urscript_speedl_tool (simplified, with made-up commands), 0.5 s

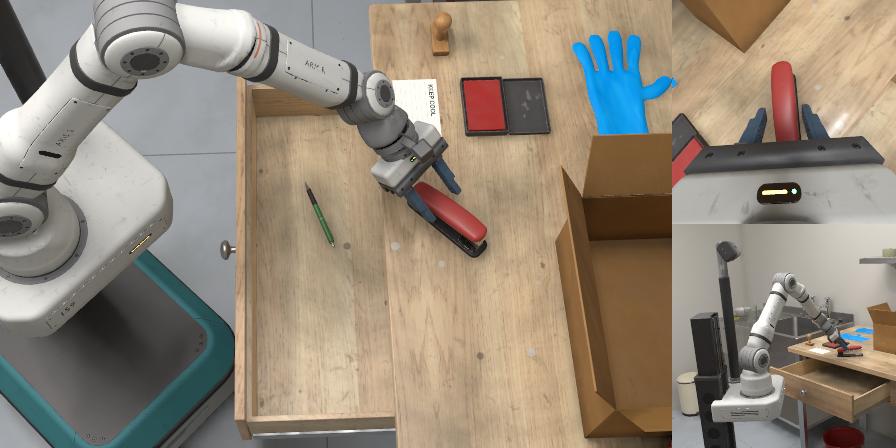R 168 1334 668, 55 75 -36, -67 14 -73, 50. Camera 1566, 0 90 43, 100 0 0

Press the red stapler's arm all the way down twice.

speedl(in_tool([0.118, -0.006, 0.049, -0.19, -0.01, -0.13]), a=5)
rq_move(255)
